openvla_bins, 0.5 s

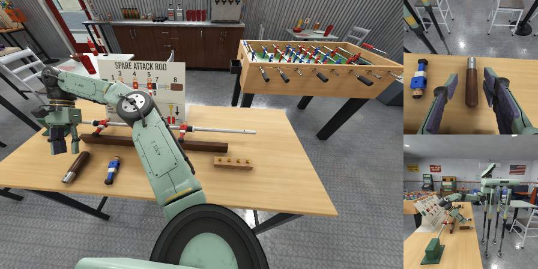R -492 53 492, 0 100 9, -100 0 2, 48. Base. Camera 493, 0 -68 -74

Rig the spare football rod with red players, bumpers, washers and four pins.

127 163 154 128 126 130 101 128 128 128
